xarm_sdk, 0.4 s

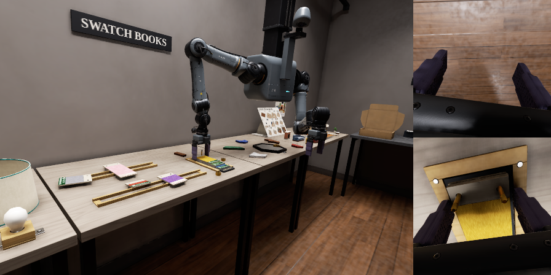R 7 -519 29, 0 1 -100, -20 98 0, 86. L 389 -44 102, 0 0 -100, 0 100 0, 94. Base. Camera 1028 -1175 382, -81 55 -20, 55 83 6
right.set_servo_cartesian([7.3, -519.0, 28.9, 179.7, 0.2, -168.2])
right.set_gripper_position(778)
left.set_servo_cartesian([389.3, -44.2, 102.0, 180.0, 0.0, 180.0])
left.set_gripper_position(850)
base.move(0.0, 0.0, 0.0)

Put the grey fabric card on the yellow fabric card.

right.set_servo_cartesian([8.0, -521.6, 62.1, 179.8, 0.2, -166.0])
left.set_servo_cartesian([389.4, -44.3, 102.2, 180.0, 0.0, 180.0])
